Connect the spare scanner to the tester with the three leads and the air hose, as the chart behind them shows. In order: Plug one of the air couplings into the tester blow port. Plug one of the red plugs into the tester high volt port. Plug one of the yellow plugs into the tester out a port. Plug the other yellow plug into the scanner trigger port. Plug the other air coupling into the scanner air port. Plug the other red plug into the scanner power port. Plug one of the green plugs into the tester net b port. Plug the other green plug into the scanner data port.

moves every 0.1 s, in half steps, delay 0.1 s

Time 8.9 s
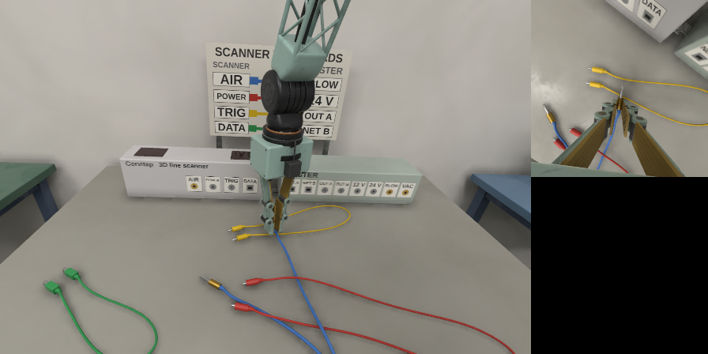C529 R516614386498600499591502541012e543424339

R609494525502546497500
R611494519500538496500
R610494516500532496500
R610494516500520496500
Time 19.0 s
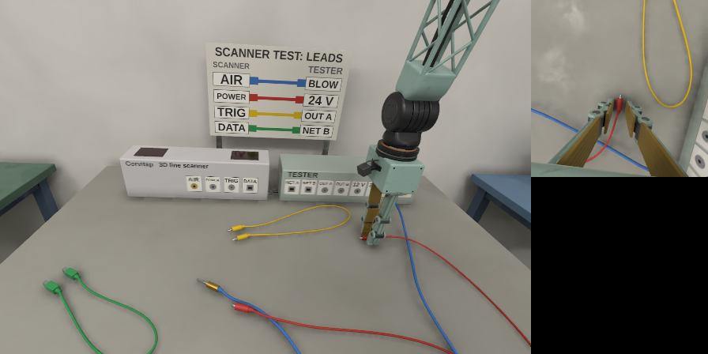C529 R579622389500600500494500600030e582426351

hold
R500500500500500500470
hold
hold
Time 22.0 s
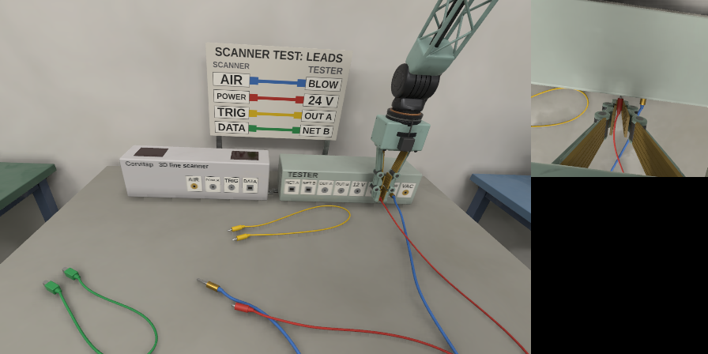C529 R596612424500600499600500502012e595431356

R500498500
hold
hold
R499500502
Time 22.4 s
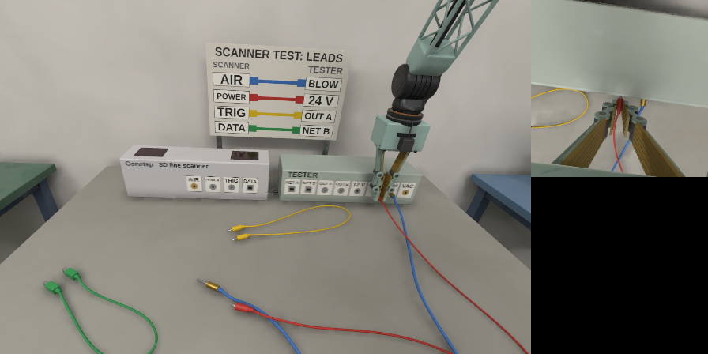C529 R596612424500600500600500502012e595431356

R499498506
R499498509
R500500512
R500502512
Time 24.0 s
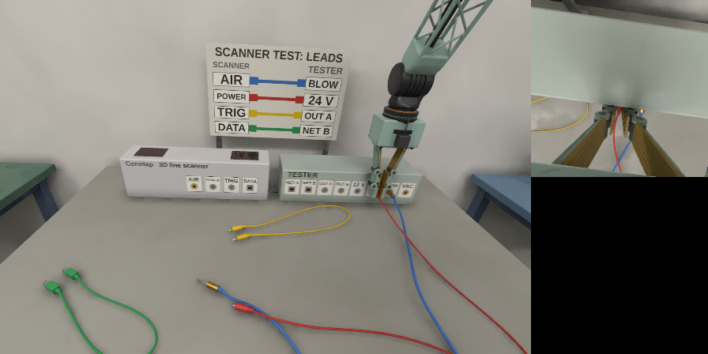C529 R595612429500600498600500503012e595434358

R499500506
hold
hold
R500500504
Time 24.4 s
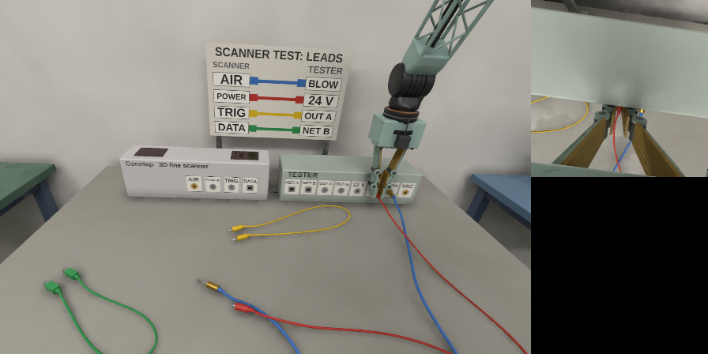C529 R595612429500600499600500502012e595433358

R501498503
hold
R500498504
R500498507
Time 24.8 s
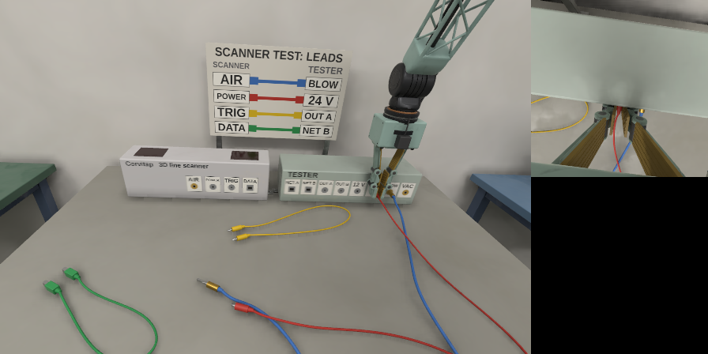C529 R595612429500600499600500503012e595433358

R500498512
R501498514
R500498519
hold
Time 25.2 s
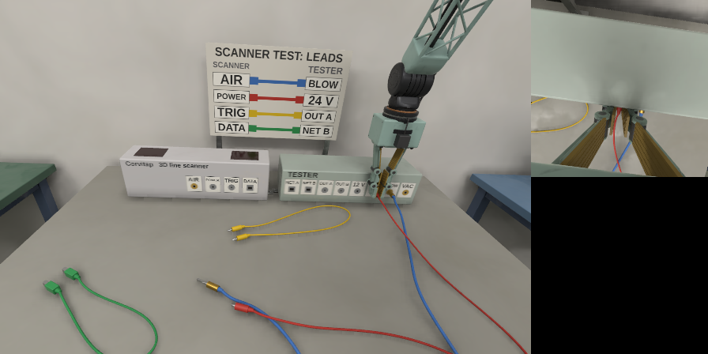C529 R595612429500600498600500503012e595434359

R498500518506500499500
R499500516
R500500512
R501500506
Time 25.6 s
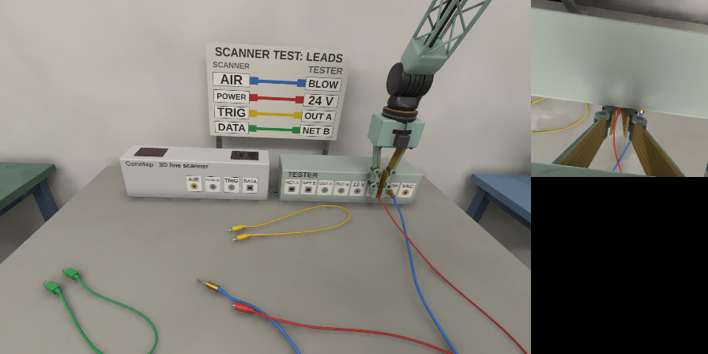C529 R595612429501600498600500503012e595434358

R501498503
hold
hold
R501498503500500500517
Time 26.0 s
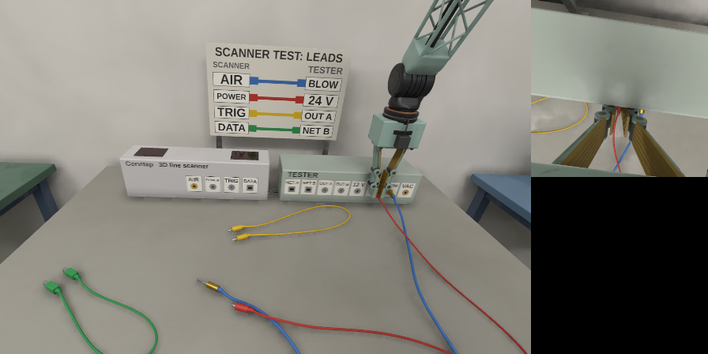C529 R595612429500600500600500503012e595433358

hold
hold
hold
hold
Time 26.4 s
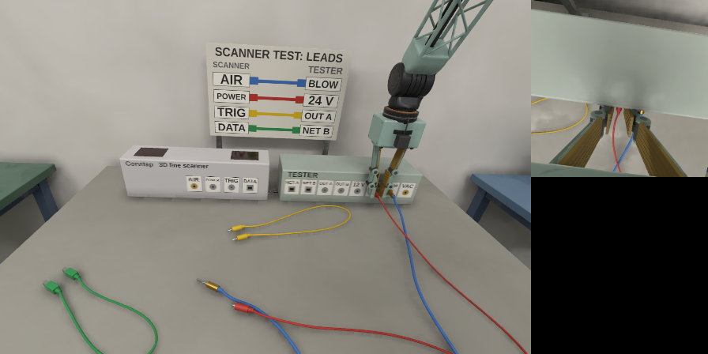C529 R595611429500600500600500503029e595433358

hold
R500488493
R501464479
R489450460500496500500
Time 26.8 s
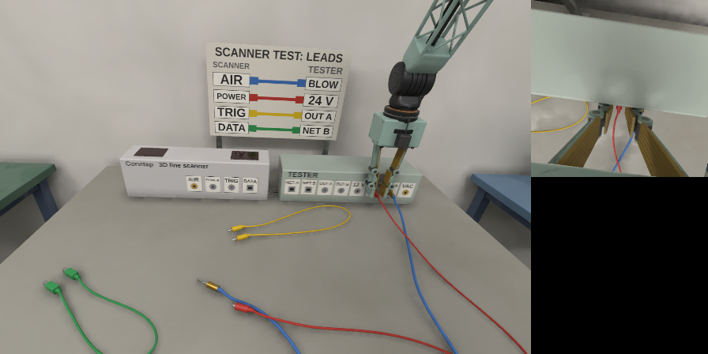C529 R595608427500600500600500503029e595430355

R463454438500490500500
R431472432500480500510
R400484448498466499500
R382498467496452500500
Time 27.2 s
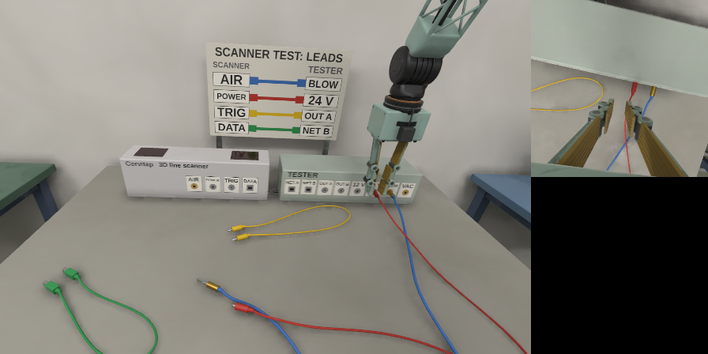C529 R582601415500600502598499518035e586420346

R374502472496442500500
R375502470497436501500
R376502473496432502500
R376502473496428502500
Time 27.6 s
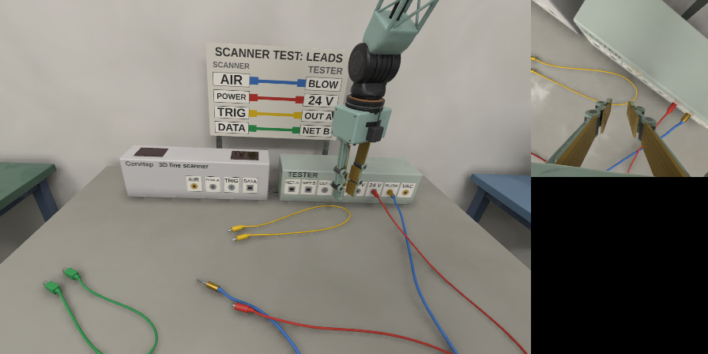C529 R555601409502600501580498560039e569420343

R377500474498428503500
R377500474500428504500
R377502474498428503500
R376502473498428503500
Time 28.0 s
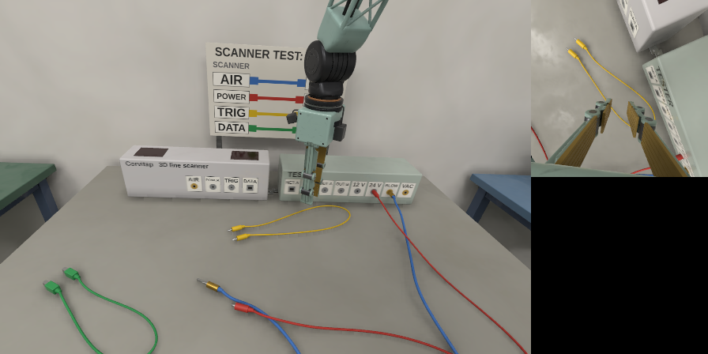C529 R533601404502600501544499590039e557420340

R376502473498430503500
R376502473500434504500
R373502474500440504500
R382516474498448503500
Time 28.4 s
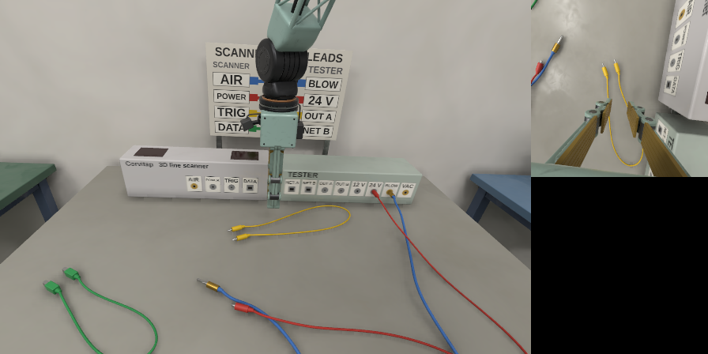C529 R506601398502600501494500600039e541422335

R399542478498458503500
R425560484500472504500
R459558491
R485540498501498506500
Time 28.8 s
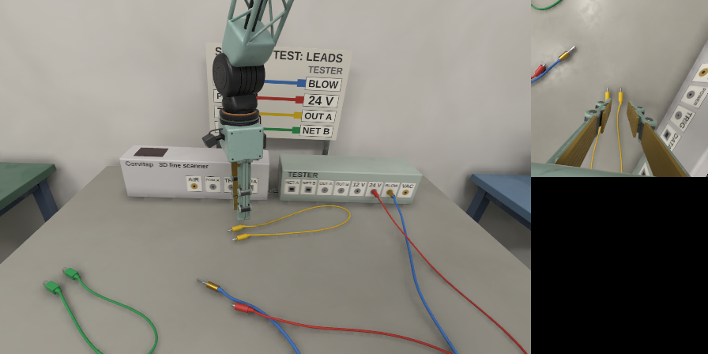C529 R486611394502600500467501594039e524432335

R497520501
R502504501500500504500
hold
hold
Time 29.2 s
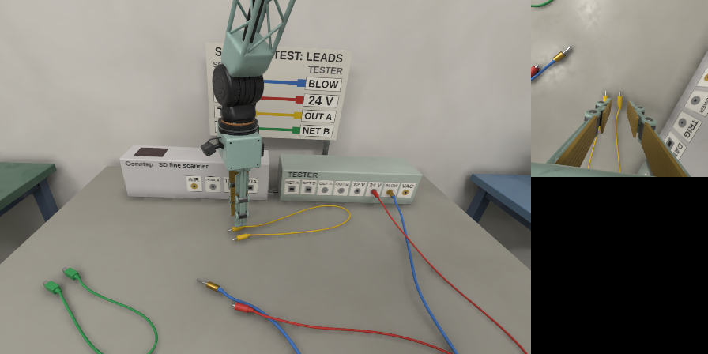C529 R486614394500600500467500594039e524433337

R499518502500488500487
R501534503500480500500
R501542503500482500500
R502534501500490500500
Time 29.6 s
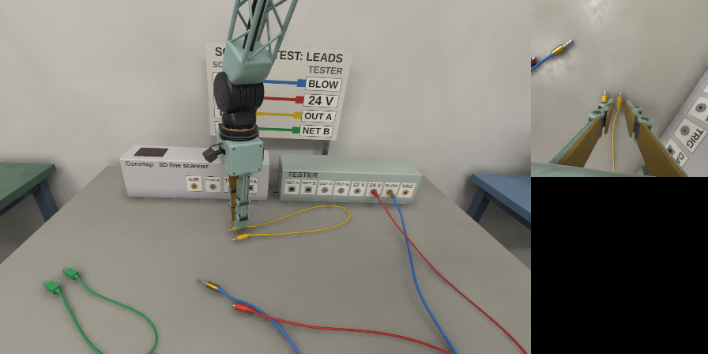C529 R486619394500600500459501591026e523436338

R500520500502496501500
R500512500
hold
hold
